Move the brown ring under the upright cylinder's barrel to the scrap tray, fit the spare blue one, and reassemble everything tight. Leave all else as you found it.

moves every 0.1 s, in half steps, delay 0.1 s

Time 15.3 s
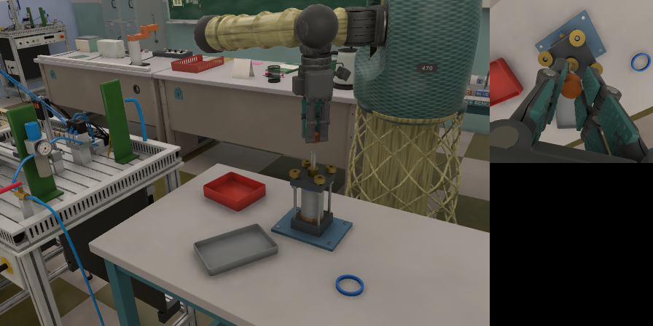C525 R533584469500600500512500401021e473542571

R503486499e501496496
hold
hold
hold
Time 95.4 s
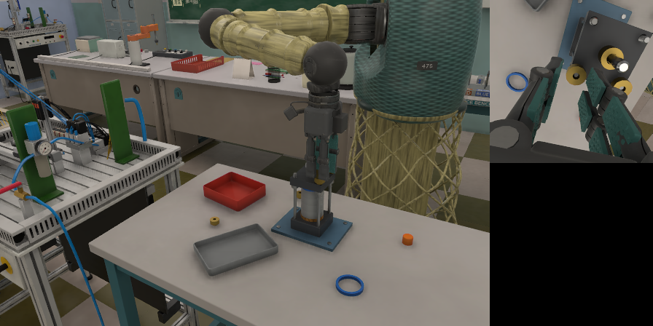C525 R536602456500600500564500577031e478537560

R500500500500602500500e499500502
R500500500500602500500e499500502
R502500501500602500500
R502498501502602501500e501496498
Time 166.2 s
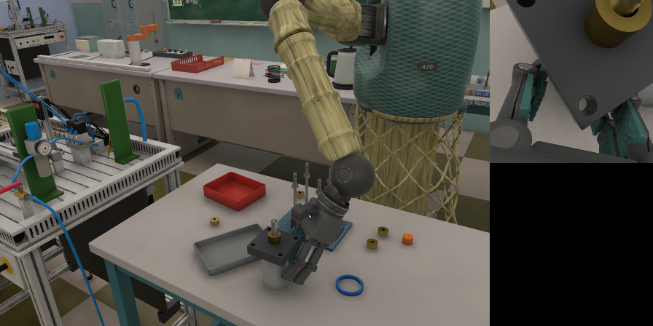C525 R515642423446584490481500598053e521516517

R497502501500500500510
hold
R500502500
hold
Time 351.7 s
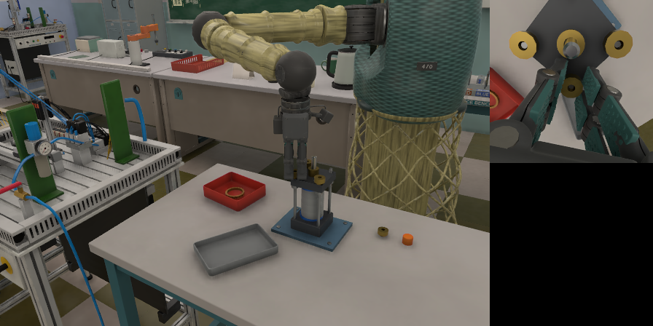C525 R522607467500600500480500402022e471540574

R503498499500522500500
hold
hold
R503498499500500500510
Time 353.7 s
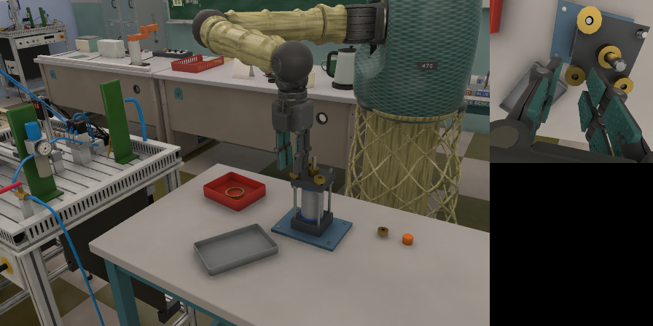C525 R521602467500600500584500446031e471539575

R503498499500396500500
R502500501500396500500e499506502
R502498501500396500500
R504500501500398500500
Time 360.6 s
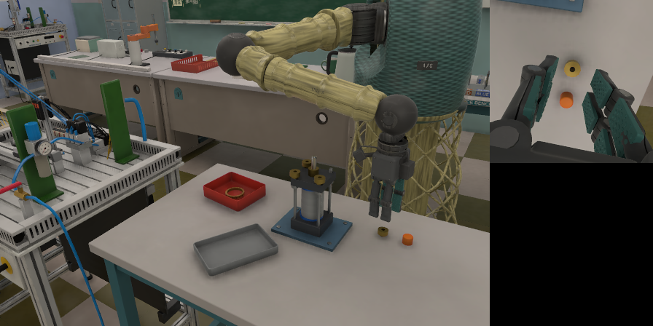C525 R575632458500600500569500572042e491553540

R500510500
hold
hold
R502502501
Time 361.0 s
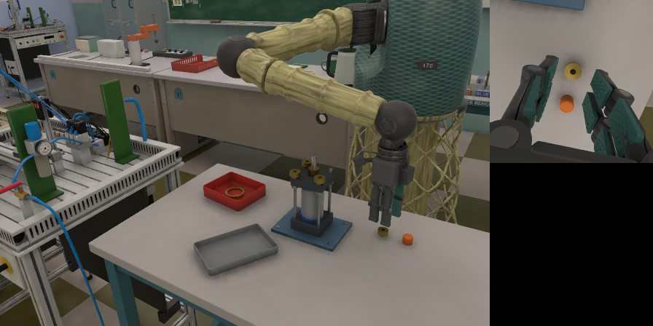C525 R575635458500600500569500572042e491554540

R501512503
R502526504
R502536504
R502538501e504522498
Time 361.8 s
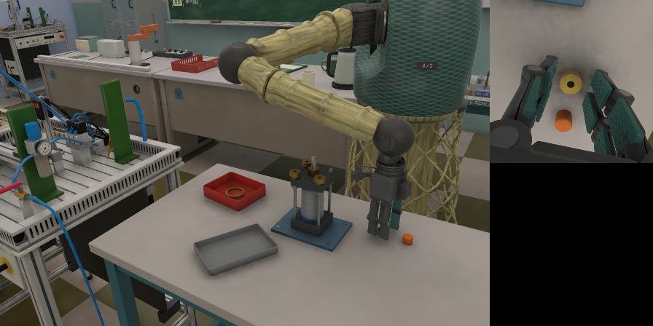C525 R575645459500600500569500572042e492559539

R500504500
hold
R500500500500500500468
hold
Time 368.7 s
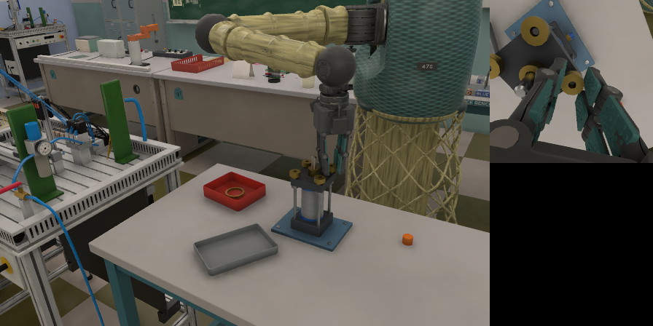C525 R544607470500600499600500491023e474541567

R504500505503600499500
R504500505503600499500e500500500
R504500505501600498500e500506500
R507500504501612498500
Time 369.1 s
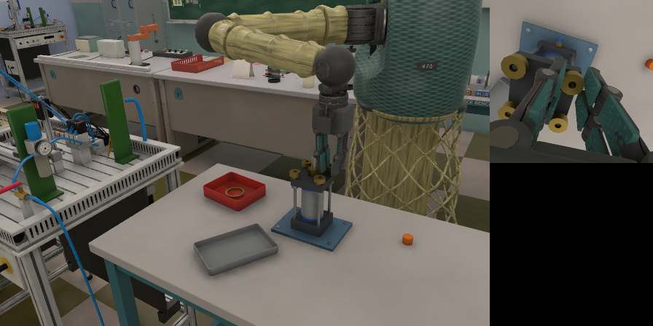C525 R544607470500600500578500438023e474541567

R507500504500618500500e499500502
R506500502501612498500e501504498
R506500502501602498500
R507500500501592498500e502496497
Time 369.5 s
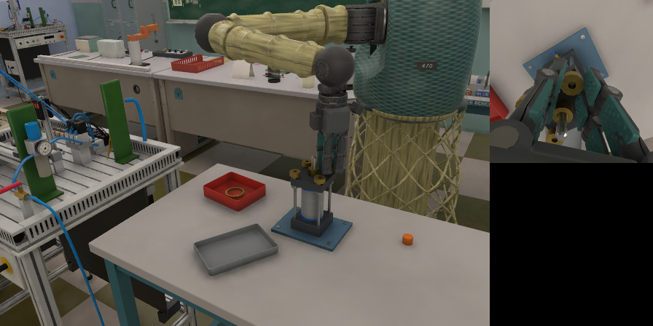C525 R544607471500600499497499400023e474541568

R507500500501578498500
R508500498501550498500e501502498
R506500499501526498500
hold
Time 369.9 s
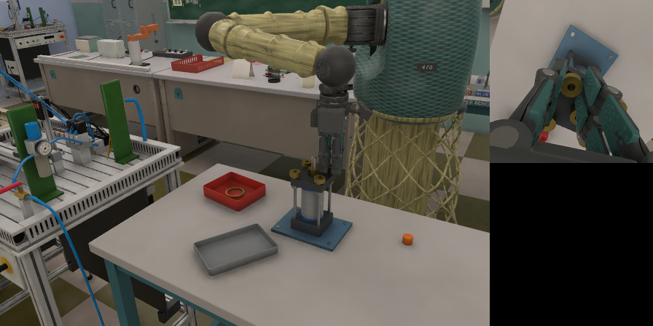C525 R544607471500600500463500407022e474541567

hold
R503500499500508500510
R503500499500506500508
hold
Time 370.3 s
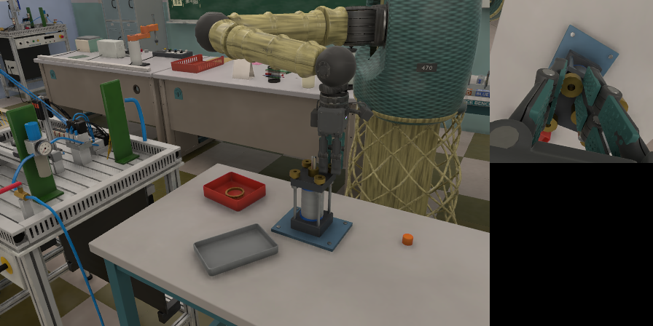C525 R545607471500600500461500408032e474540567

hold
R500496500
R500482500500496500500
R502472501500482500500
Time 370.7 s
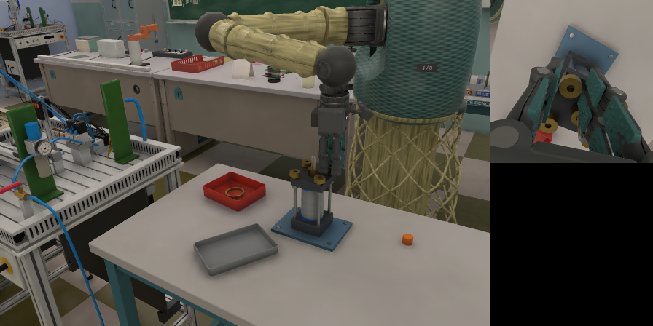C525 R544605471500600500461500408030e474540567

R506474502500460500500
R509482501500438500500e501496498
R509492501500418500500e502504497
R509498501500404500500e501508496
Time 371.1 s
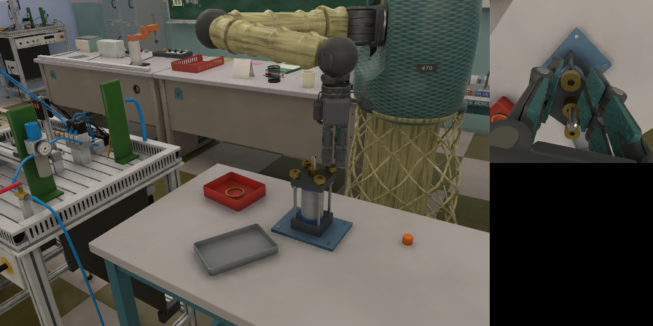C525 R545602471500600500495500400030e475538567

R504498501500398500500e501504498
R503500499500398500500
R502502501500398500500e500504500
R501494498500398500500e498506499
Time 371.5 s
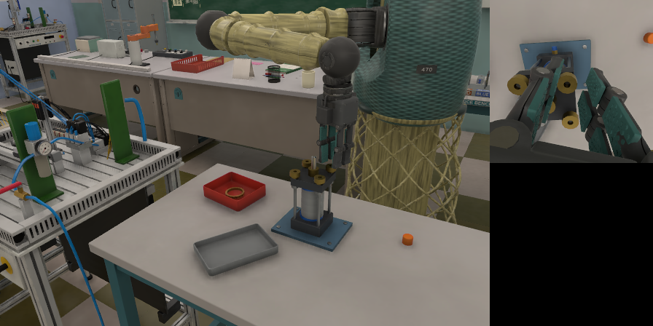C525 R546602471500600500565500424030e475539567

R502500501500396500500
R502502501500396500500e500504500
R500500500500398500500
R502498501500398500500e500504500
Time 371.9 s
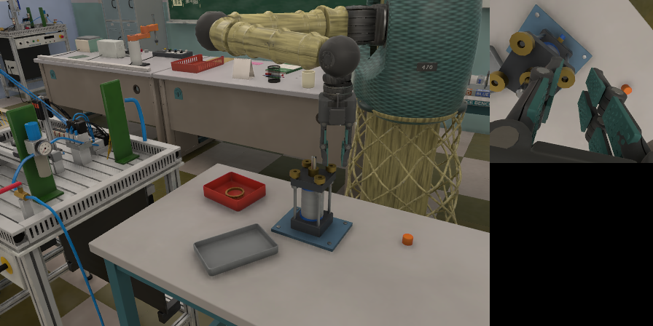C525 R546602471500600500600500492030e475540567

R502498501500398500500
R502500501500396500500e501502498
R501498498500398500500
R500500500500398500500e501504498
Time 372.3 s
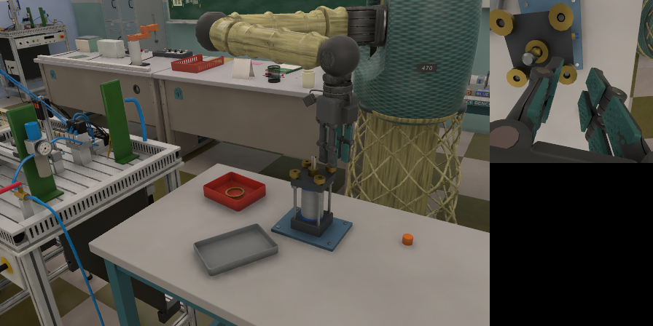C525 R546601471500600500577500564030e475540567

R502500501498398499500
R502500501498398499500e499508502
R503498499500398500500
R503500499500396500500e501502498
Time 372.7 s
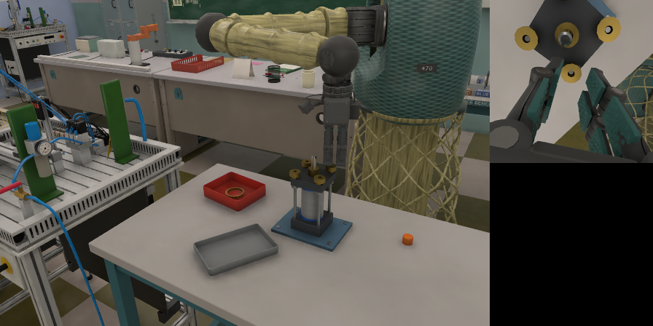C525 R546602471500600500501500600030e475541567

R501500498500398500500e500504500
R500498500500398500500
R500498500500398500500e497504501
R502500501498398499500
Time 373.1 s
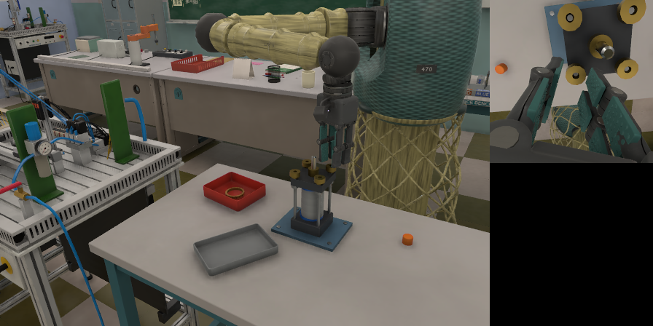C525 R546601471500600500438500578030e475541567

R499502502498398499500e499504504
R496500499500398500500
R494500498500400500500e499506502
R494502498500402500500
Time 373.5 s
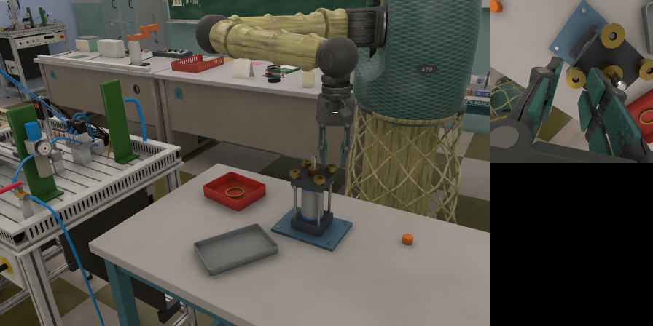C525 R545601471500600500400500505030e474542567

R496516499500418500500e499508502
R498524499500444500500e497516501
R500524500500470500500
R503512499498488499480
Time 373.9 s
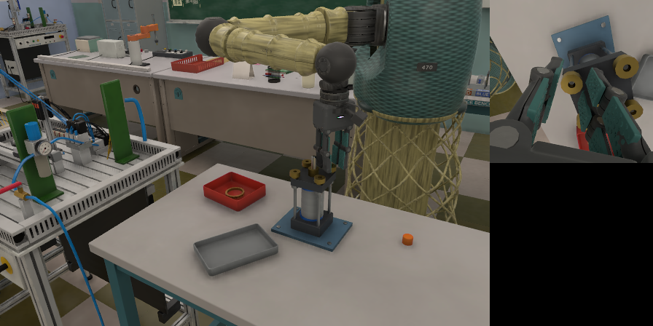C525 R544605471500600500408500461030e474544567

R503506502
hold
hold
hold
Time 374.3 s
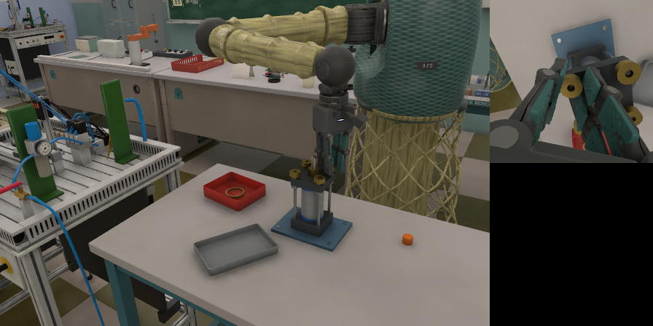C525 R544607471501600500409500459022e474544567

hold
R502498501502528501500
R502498501502560501500
R502498501500582500500e500504500
R502498501502594501500
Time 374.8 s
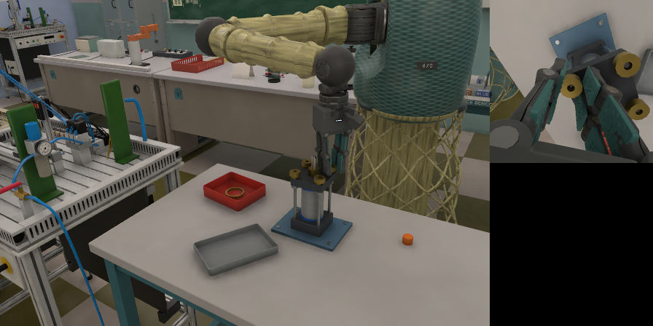C525 R544607471501600500402500479022e474544567

R503498502502600501500e501498498
R503498502502604501500
R504498501502602501500e499502497
R504500501502610501500
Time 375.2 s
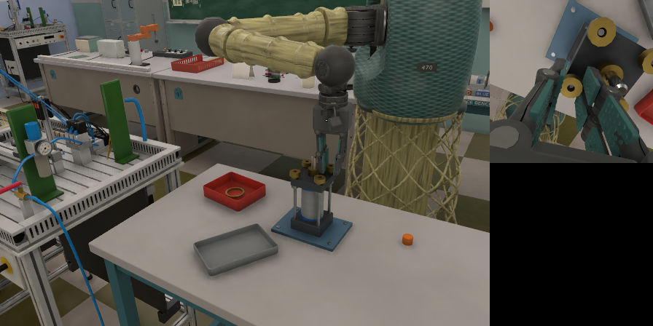C525 R544607471500600500414500552022e474544567

R504498501502626501500e501500498
R504498501500624500500
R504498501500604500500e501502498
R504498501500602500500
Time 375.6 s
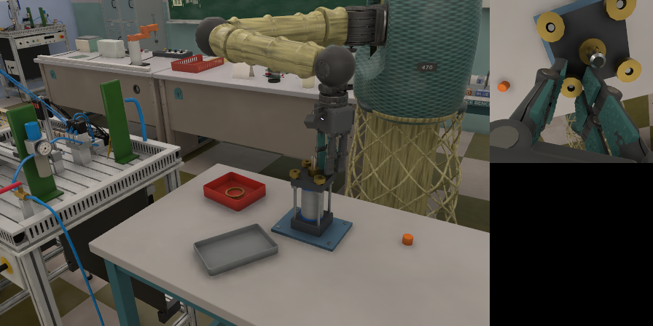C525 R544607471500600500472500596022e474544568

R506498499501602498500
R506498499501602498500e501502498
R506498499501602498500e499510497
R502500501500612500500
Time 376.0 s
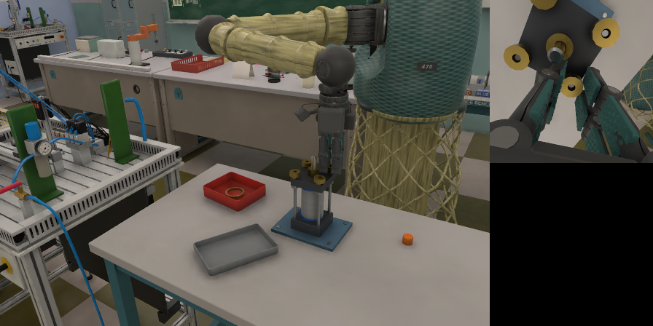C525 R544607471500600500542500591023e474543567

R499500502500620500500e499500502
R498500503501620498500
R498500506501614498500e498504506
R501500506500608500500
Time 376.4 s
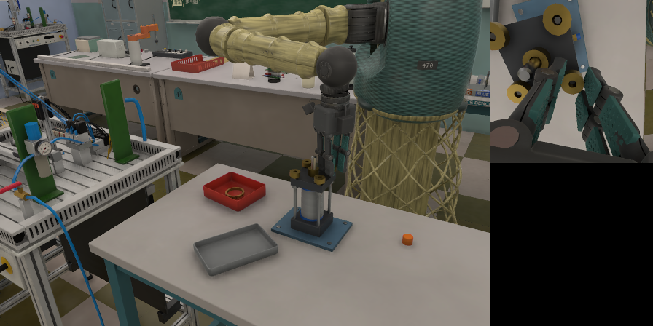C525 R544607470500600500594500535024e474543567

R503500507501602498500e498506503
R504500505501602498500
R506500506501602498500e499502502
R506500506501602498500e499506502
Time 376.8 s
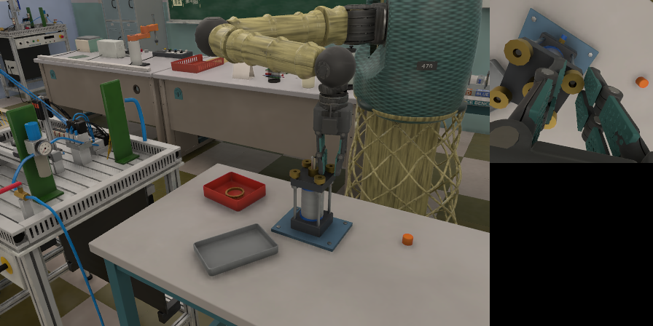C525 R544607470500600500587500450024e474543567

R506500506501612498500e499502504
R508500505500622500500e500500500
R508500503500620500500e499504502
R509500501500604500500e500496500
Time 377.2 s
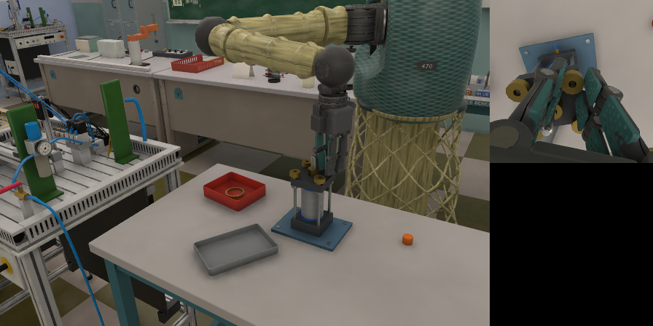C525 R543607471500600500537500407024e474544568

R509500501500592500500e500498500
R510500499500578500500e499502497
R508500498500554500500
R506500499497530501500
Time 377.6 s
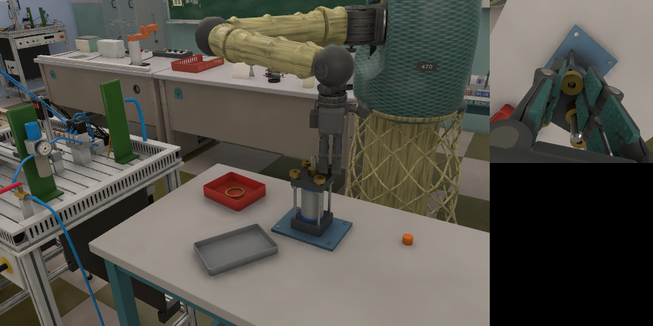C525 R544607471500600501467501405023e474543567

hold
hold
R503502499498508499508
hold
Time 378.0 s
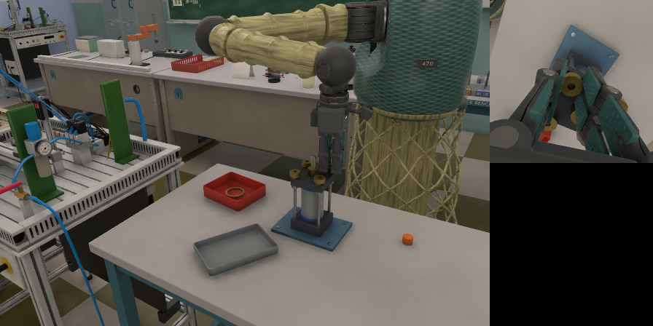C525 R544607471500600501462501407022e474543567

hold
hold
hold
R500490500500498500500
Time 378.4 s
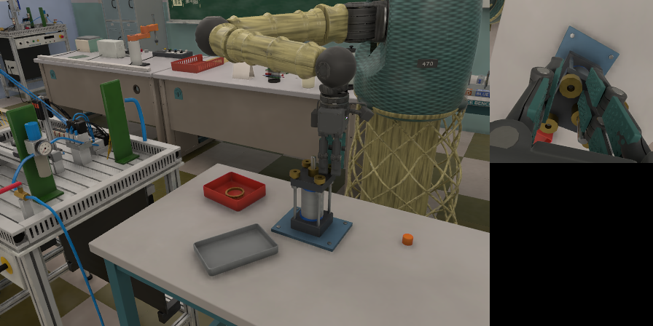C525 R544607471500600500460500409030e474543567

R500478500500492500500
R503472499499474502500
R508478503499450502500e501492498
R511488502500428500500e501498498
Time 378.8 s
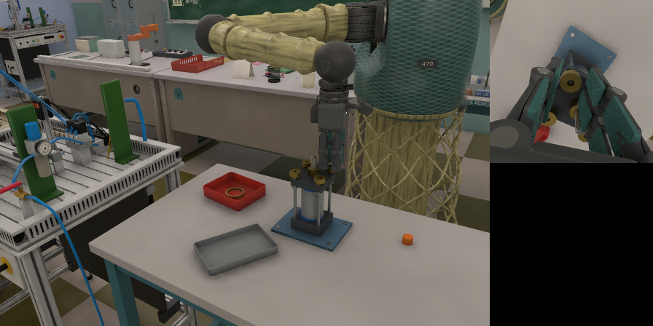C525 R544603471500600500468500405030e474542567

R509496501501412498500e501504496
R507498500500402500500e502502497
R504500501500398500500
R502500501500396500500e501502498
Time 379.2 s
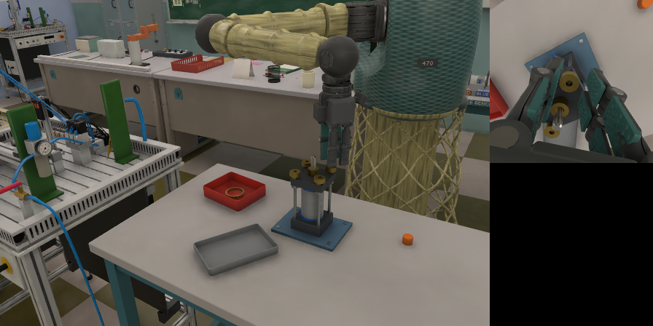C525 R546602471500600500530500405030e474541567

R501494498498398499500e499502502
R502502501500398500500
R502502501500398500500
R501498498500396500500e501504498
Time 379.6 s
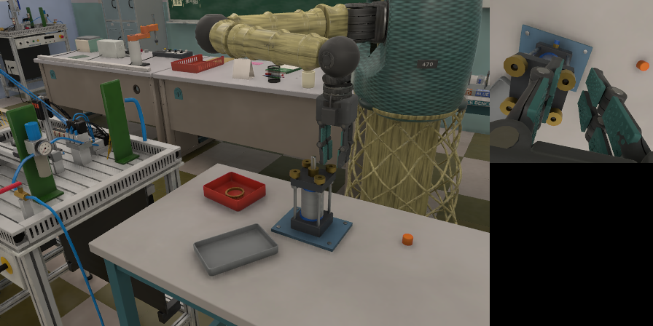C525 R546602471500600500588500453030e474541567

R500498500500398500500
R502500501500398500500e498508499
R501498498498398499500
R502502501500398500500e500502500
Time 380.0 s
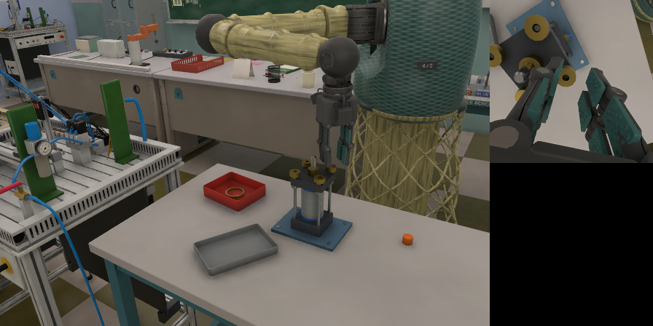C525 R546602471500600500596500528030e474542567

R502500501500396500500
R503498499500396500500e501502498
R500498500498398499500
R502500501500398500500e497504501
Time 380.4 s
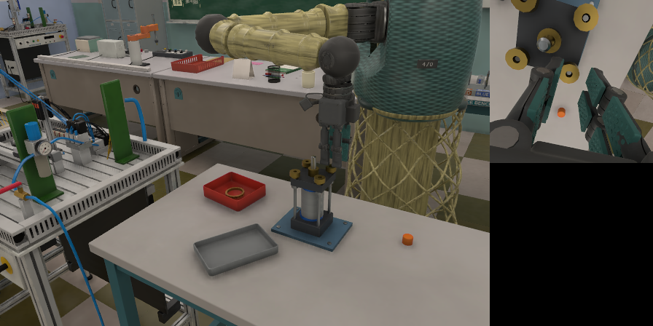C525 R546602471500600500549500587030e475542566

R500498500500398500500
R503502499500398500500e501502498
R502502501500398500500
R500496500498398499500e499506502
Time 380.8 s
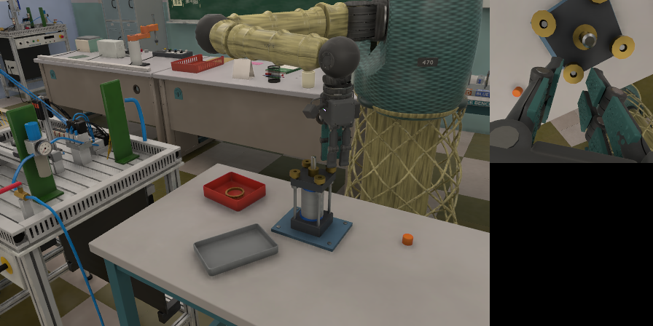C525 R546602471500600500474500597030e474542566

R500496500498396499500
R502502501500396500500e501500498
R498502499500398500500
R494500498500398500500e498508503
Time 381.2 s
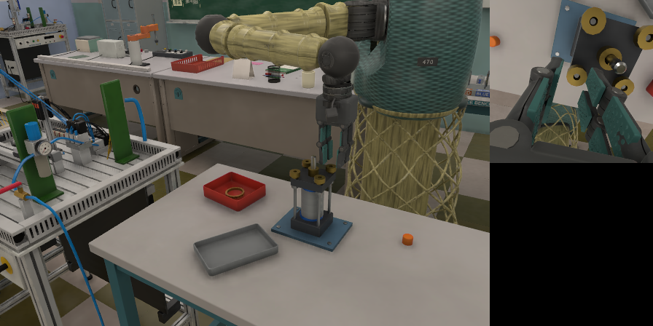C525 R546602471500600500414500551030e474542567

R493500500498402499500
R494510501500408500500
R497518498500428500500e500506500
R501524498500454500500e498518499
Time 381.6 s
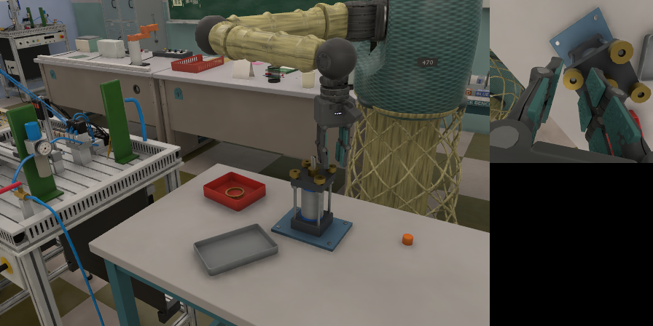C525 R544603471500600500404500474030e474543567

R500518500500478500500e498514499
R502508501500494500480e497502501
hold
hold
